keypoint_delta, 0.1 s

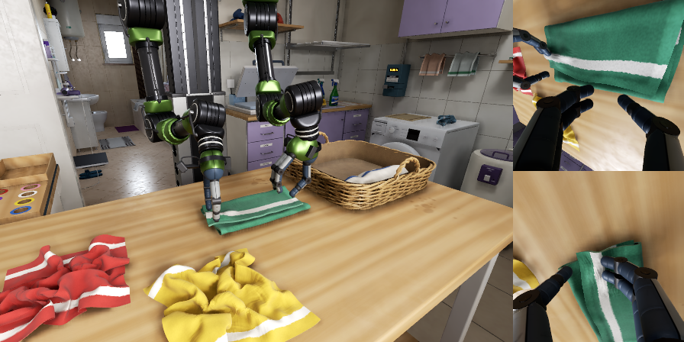R -110 337 610, -2 100 -1, -27 0 96, 41, tips 0 -47 145, 12 12 146, -12 12 146. L 73 298 645, -44 88 -18, 81 48 33, 34, tips 0 37 146, 12 -15 147, -12 -14 147. Base. Camera 1263, 0 36 93, 100 0 0

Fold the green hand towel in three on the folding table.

R490503524515495485503503490t500500500i500500500m500500500 L500500500503502502496497499t500500500i500500500m500500500 B500500500
